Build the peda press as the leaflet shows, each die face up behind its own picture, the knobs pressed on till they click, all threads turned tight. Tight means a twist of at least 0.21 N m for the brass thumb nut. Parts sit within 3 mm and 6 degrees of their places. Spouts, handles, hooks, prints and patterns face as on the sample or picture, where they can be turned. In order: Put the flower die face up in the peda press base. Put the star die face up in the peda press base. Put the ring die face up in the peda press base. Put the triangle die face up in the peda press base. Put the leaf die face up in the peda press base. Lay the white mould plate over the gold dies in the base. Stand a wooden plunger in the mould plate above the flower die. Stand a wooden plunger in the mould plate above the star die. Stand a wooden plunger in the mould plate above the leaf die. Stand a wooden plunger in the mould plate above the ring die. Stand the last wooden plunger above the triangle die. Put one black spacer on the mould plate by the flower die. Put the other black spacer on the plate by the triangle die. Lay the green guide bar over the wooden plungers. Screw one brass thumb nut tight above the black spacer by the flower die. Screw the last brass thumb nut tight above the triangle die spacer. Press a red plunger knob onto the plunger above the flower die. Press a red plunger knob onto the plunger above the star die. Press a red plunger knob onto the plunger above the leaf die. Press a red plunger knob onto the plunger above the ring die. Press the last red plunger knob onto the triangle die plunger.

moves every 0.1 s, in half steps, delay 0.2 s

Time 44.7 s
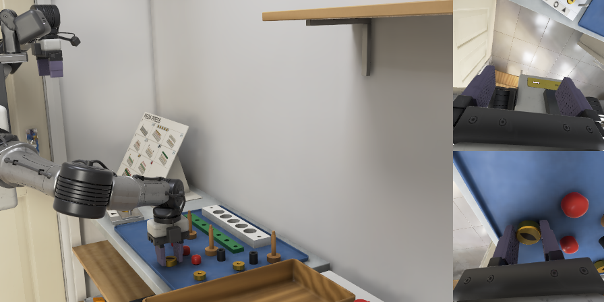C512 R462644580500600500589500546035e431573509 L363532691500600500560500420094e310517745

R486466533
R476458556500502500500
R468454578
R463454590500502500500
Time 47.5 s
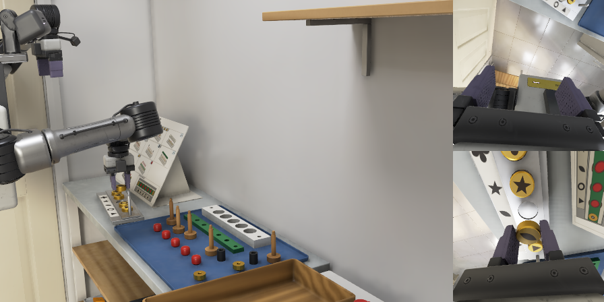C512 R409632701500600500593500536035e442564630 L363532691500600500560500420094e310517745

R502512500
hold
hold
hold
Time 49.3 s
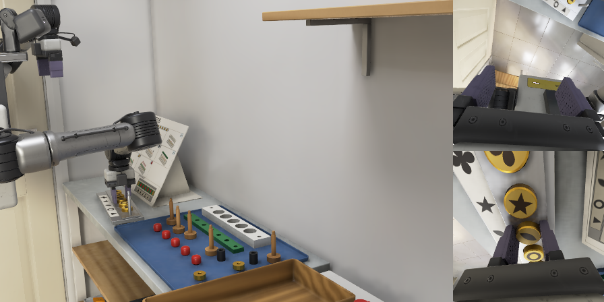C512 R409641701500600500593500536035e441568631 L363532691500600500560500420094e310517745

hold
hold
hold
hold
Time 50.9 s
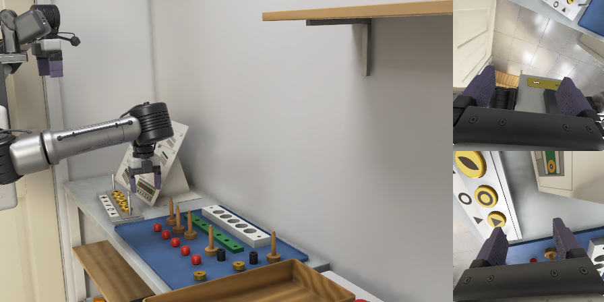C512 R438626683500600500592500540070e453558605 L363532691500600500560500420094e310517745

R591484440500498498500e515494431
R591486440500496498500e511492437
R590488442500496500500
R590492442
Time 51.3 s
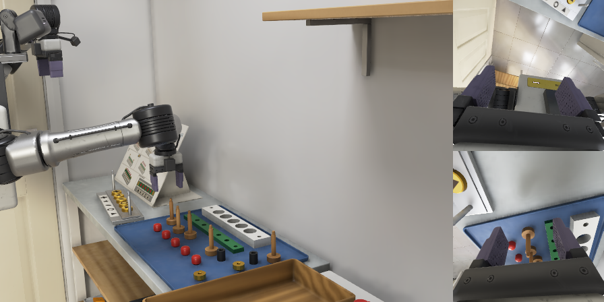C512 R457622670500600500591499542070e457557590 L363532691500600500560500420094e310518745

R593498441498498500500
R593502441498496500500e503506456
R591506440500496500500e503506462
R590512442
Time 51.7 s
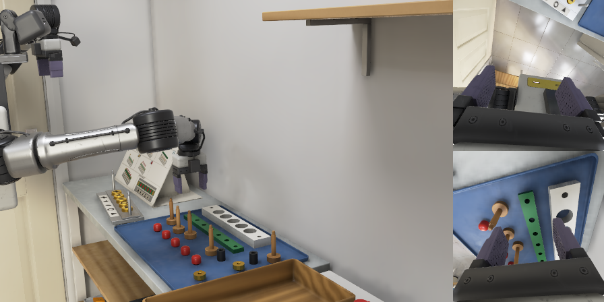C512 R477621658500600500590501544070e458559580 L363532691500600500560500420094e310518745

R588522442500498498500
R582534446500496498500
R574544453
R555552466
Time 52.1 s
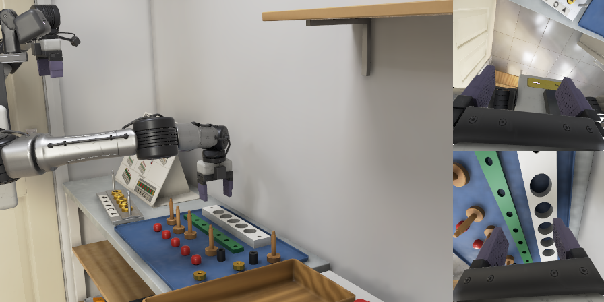C512 R495625645500600500589500546070e459563574 L363532691500600500560500420094e310517745

R534552480e501520508
R515540491e501514508
R506524498
R502512500500498500500
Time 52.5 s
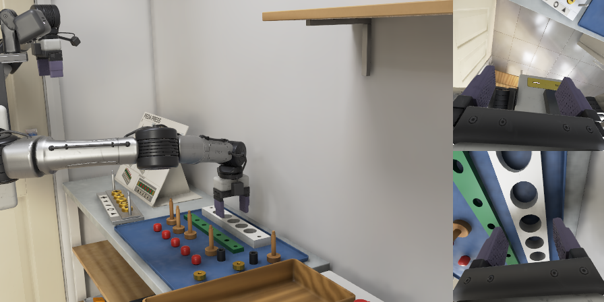C512 R504635640500600500588500547070e459569575 L363532691500600500560500420094e310517745

R500504500
hold
hold
R500514500
R500528500
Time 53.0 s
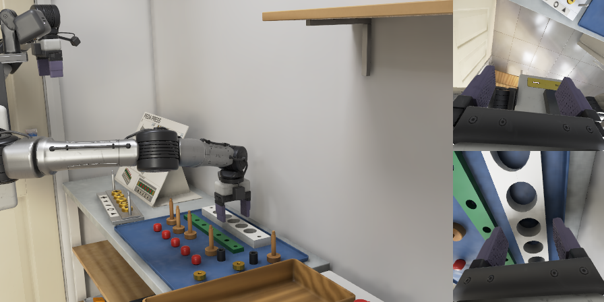C512 R504637640500600500588500547070e459570575 L363532691500600500560500420094e310517745

R500530500
R500524500
R500514500
hold
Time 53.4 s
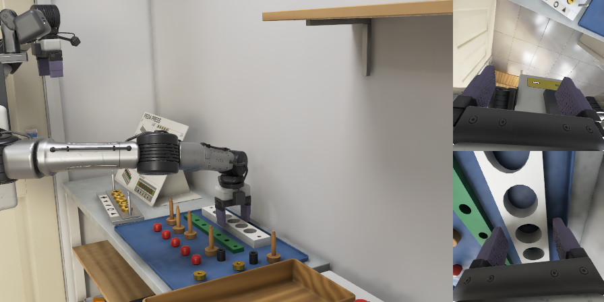C512 R504642640500600500588500547070e459573576 L363532691500600500560500420094e310517745

hold
R500500502500500500460
R500500500500500500460
R500500500500500500460
R500500500500500500460
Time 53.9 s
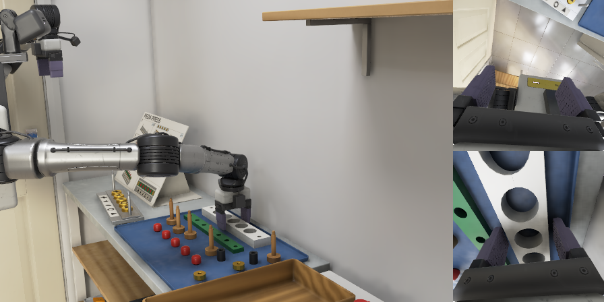C512 R504643640500600500588500547070e459573576 L363532691500600500560500420094e310517745

R500500500500500500460
R500500500500500500490
R500498500500500500490
R500488500500500500490
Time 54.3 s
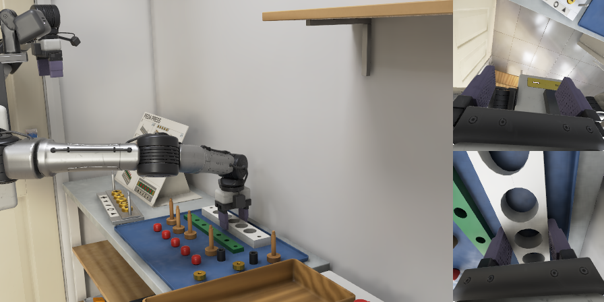C512 R504643640500600500588500547054e459573576 L363532691500600500560500420094e310517745

R496472502
R484448505
R465430507500502500500e498458476
R441428514e498454476
R420436520500502500500e496458476
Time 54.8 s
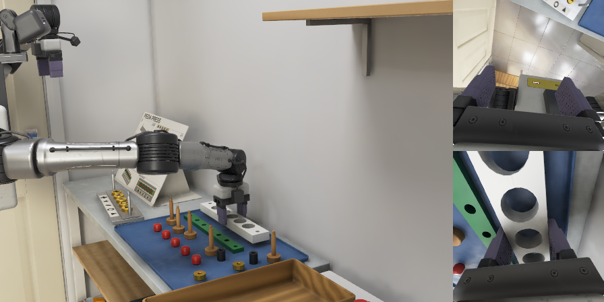C512 R501636641500600500588500547054e459568573 L363532691500600500560500420094e310517745

R406446527500504500500e495460484
R401456531
R401464537500502502500
R401470543500502502500
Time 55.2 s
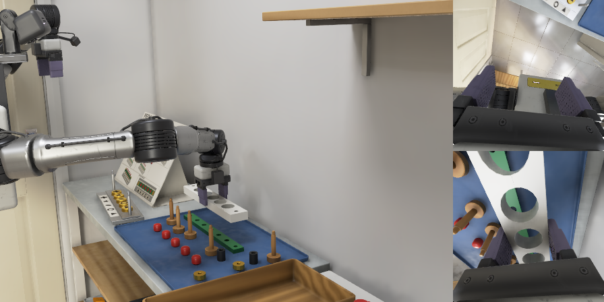C512 R484623645501600500589499545054e458560569 L363532691500600500560500420094e310517745

R398474547500502502500e498476532
R400478549500504500500e497476542
R402480553e496480552
R406484557500502502500e495486562
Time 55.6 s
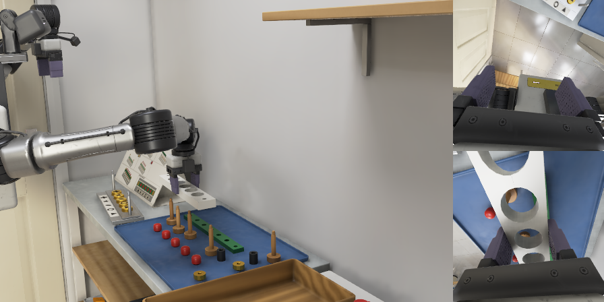C512 R463617654500600500590500543054e458555575 L363532691500600500560500420094e310517745

R407488563500502502500e493486570
R409490567500504500500e488486579
R413492570e484488583
R416492572500502500500e477488589
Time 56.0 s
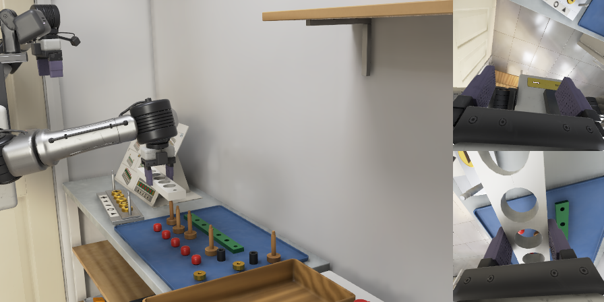C512 R443614666500600500591500541054e456552590 L363532691500600500560500420094e310517745

R420496576500504502500e473492590
R422498578e467496594
R426502581502502500500e463502592
R432506577502502500500e459504587
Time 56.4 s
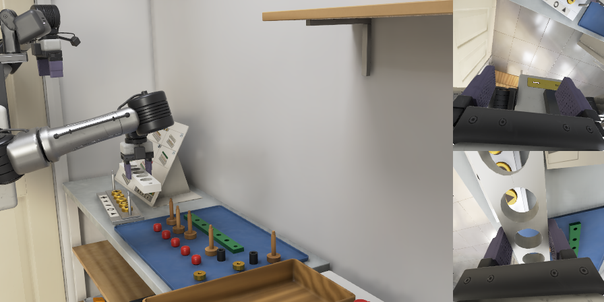C512 R425613682500600499592500538054e450550610 L363532691500600500560500420094e310517745

R445508568502502500500
R458510553500502500500
R475512534
R487512519
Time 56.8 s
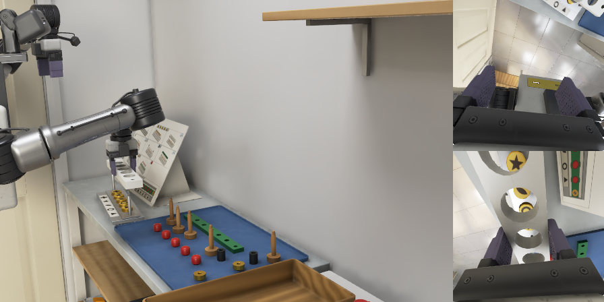C512 R412615698500600500593500537054e443552626 L363532691500600500560500420094e310517745

hold
hold
R502498500
hold
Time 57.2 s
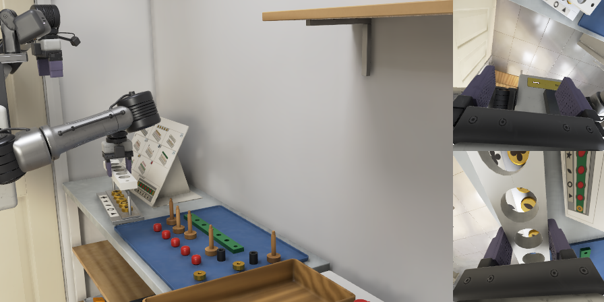C512 R409617701500600500593500536054e441553628 L363532691500600500560500420094e310517745

R500500500
R500504500
R500510500
R500516500
R500522500
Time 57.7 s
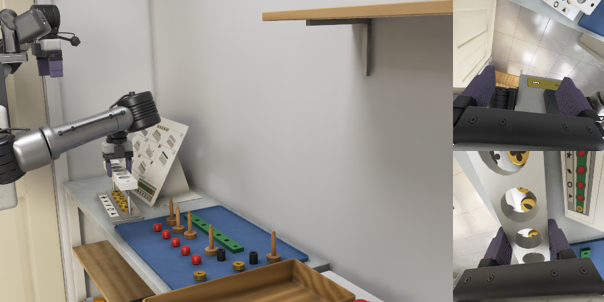C512 R409618701500600500593500537054e441554628 L363532691500600500560500420094e310517745

R500532500
R500542500
R500550500e500524506
R500550500500500500500e497524510
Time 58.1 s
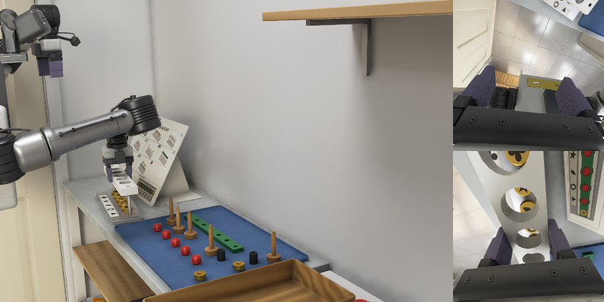C512 R409624701500600500593500536054e441558629 L363532691500600500560500420094e310517745

R500544500e500520504
R502534500
R502526500
R500520502
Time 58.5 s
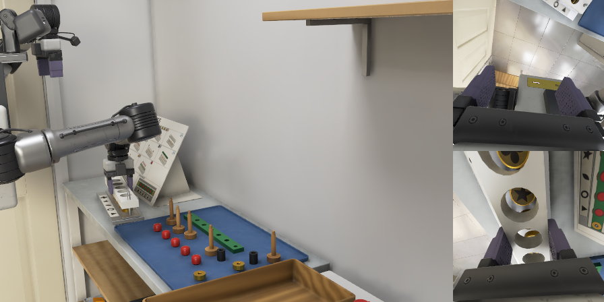C512 R409634701500600500593500536054e441563631 L363532691500600500560500420094e310517745

R500516502
R500512500
R500506500
hold
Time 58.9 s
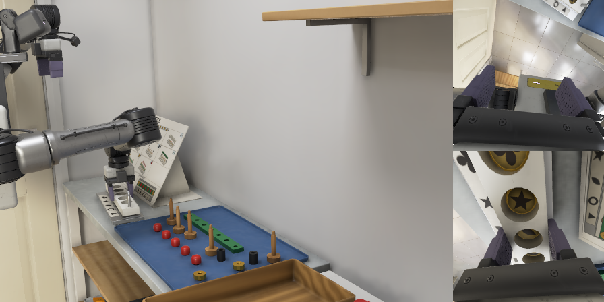C512 R409639701500600500593500536054e441566631 L363532691500600500560500420094e310517745

hold
R500502500500500500510
hold
hold
hold
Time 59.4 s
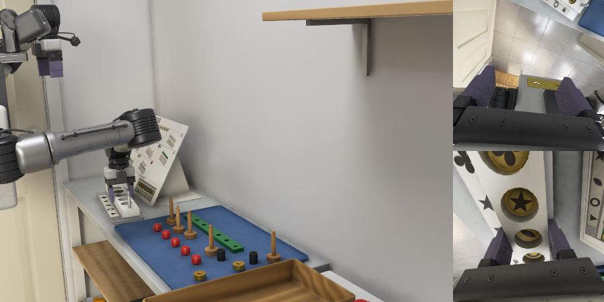C512 R409639701500600500593500536054e441566631 L363532691500600500560500420094e310517745

hold
hold
R500494498
R502484498
R513468493
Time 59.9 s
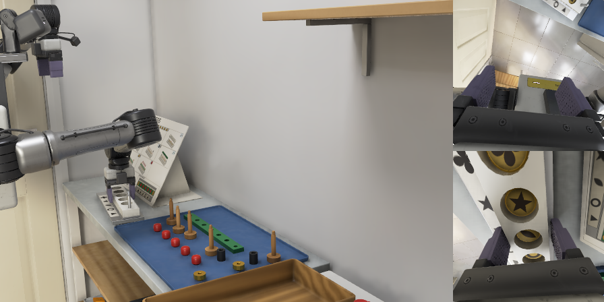C512 R409639701500600500593500536064e441566631 L363532691500600500560500420094e310517745

R529452484
R550444472
R567446459e530460440
R578456448
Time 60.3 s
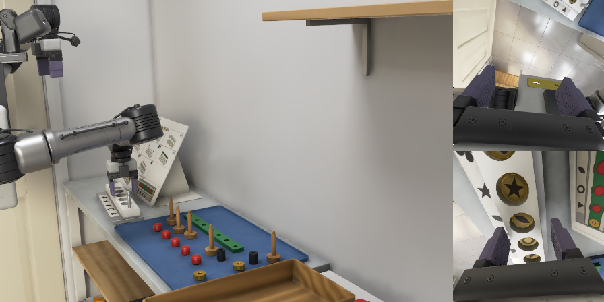C512 R415630698500600500593500536064e444561625 L363532691500600500560500420094e310517745

R581464440
R579472434
R577478429
R576484427e524488416
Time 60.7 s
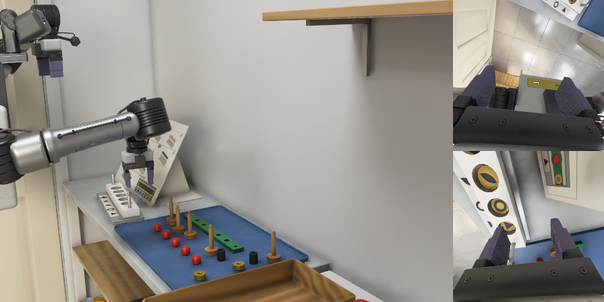C512 R431622686500600500593500536064e452556609 L363532691500600500560500420094e310517745

R572488423e520488413
R566494419e516494415
R560500418
R552504426
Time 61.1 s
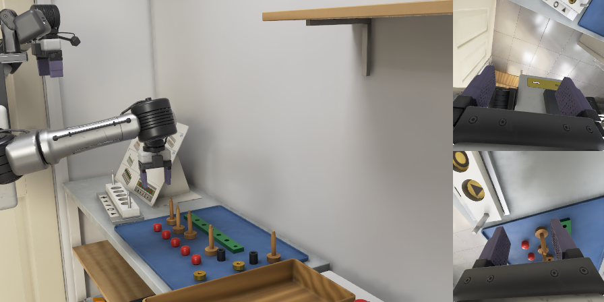C512 R447619669500600500593500536064e456554590 L363532691500600500560500420094e310517745

R541510439
R527514458
R514514477
R505510490
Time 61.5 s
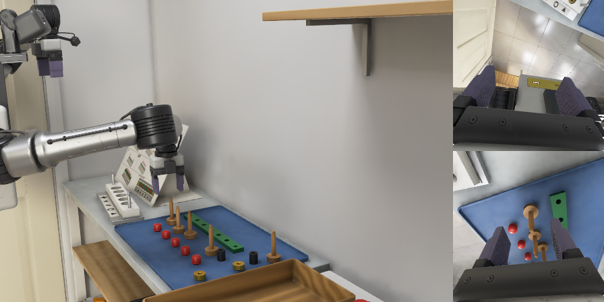C512 R456621656500600500593500536064e458556576 L363532691500600500560500420094e310517745

R502506496
hold
hold
hold
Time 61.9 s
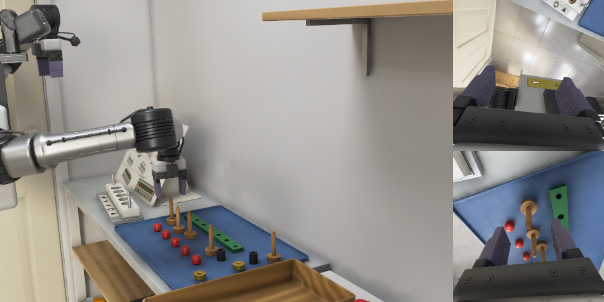C512 R457623654500600500593500536064e458557575 L363532691500600500560500420094e310517745

R500516502500500500464
R500534502
R498542500e501512508
R500538500e502512506
R500530500e502512504
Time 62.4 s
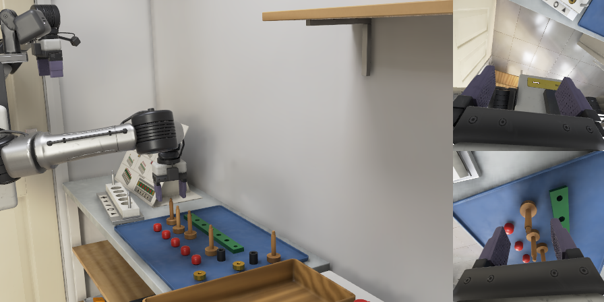C512 R457627655500600500593500536064e458559576 L363532691500600500560500420094e310518745

R500524500
hold
R500504498
hold
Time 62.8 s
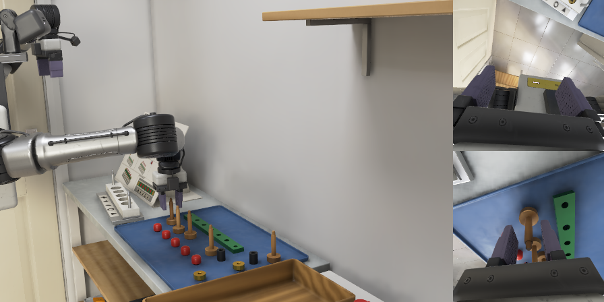C512 R456633655500600500593500536029e459561577 L363532691500600500560500420094e310517745

hold
R500500500500502500472
hold
hold
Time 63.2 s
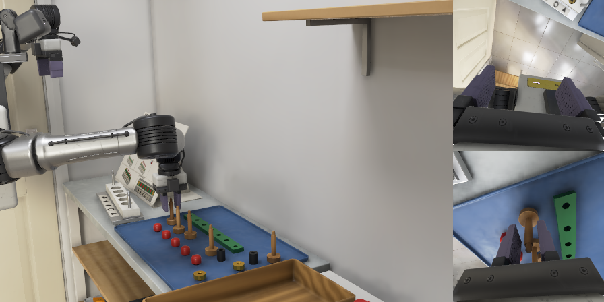C512 R456633654500600500593500536028e459561577 L363532691500600500560500420094e310517745

hold
hold
hold
hold
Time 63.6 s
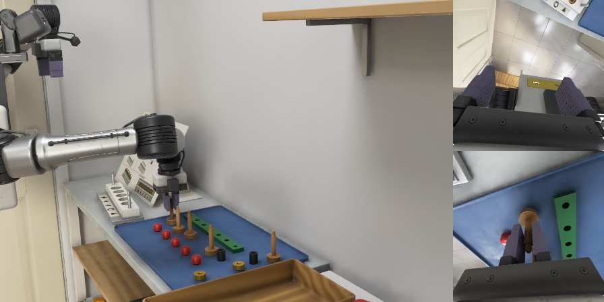C512 R456633654500600500593500536011e459561577 L363532691500600500560500420094e310517745

hold
R500498502
R498488502
R493474508
R480462527
R462456549
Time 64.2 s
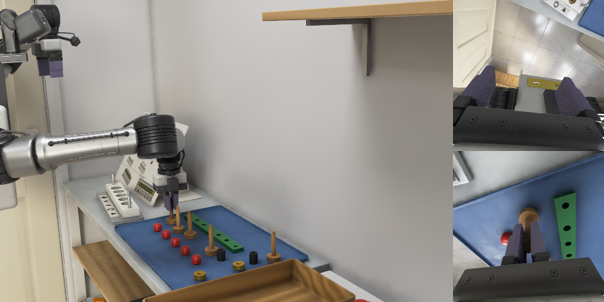C512 R456632655500600500593500535011e459560577 L363532691500600500560500420094e310517745

R443458570
R434466581e486476585
R429474587e481480593
R429480587e477486593
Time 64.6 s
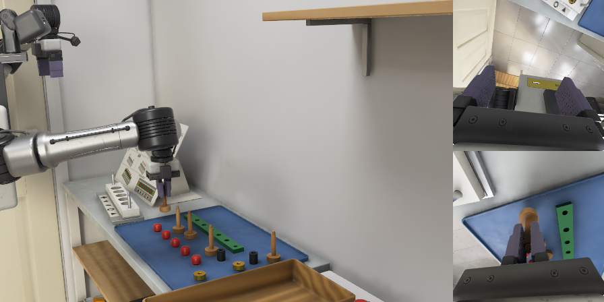C512 R447623666500600500593500536011e457556590 L363532691500600500560500420094e310517745

R429486587e471490596
R427488589
R427490589
R427492589
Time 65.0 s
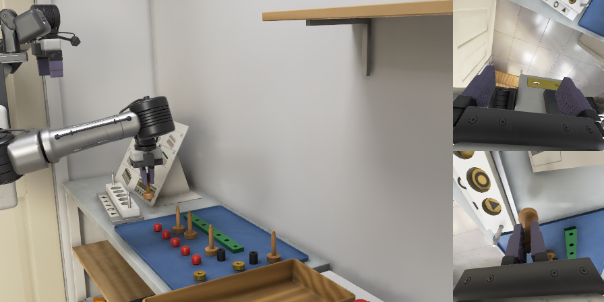C512 R432619685500600500594500535011e451553610 L363532691500600500560500420094e310517745

R429496589e449504591
R429498587e441502592
R430502585
R432506583
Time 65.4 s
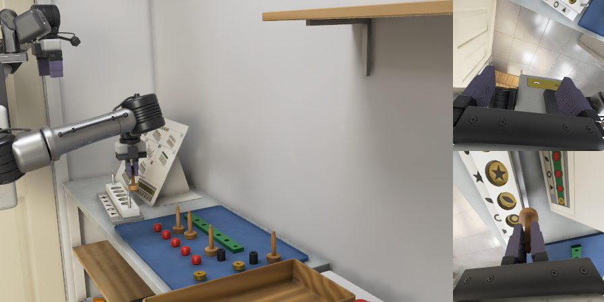C512 R417618704500600500593500536011e440555630 L363532691500600500560500420094e310517745

R443510572
R456512555
R473514534
R485516519
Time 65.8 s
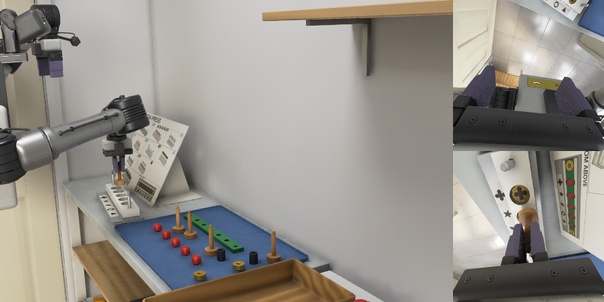C512 R403619720500600500593500535011e428559645 L363532691500600500560500420094e310517745

Re491500507
hold
hold
hold
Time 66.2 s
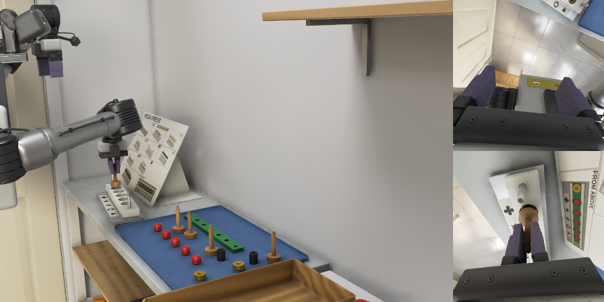C512 R400621724500600500594500535011e425560647 L363532691500600500560500420094e310517745

R500508500
R500516500
R500518500
R500518500
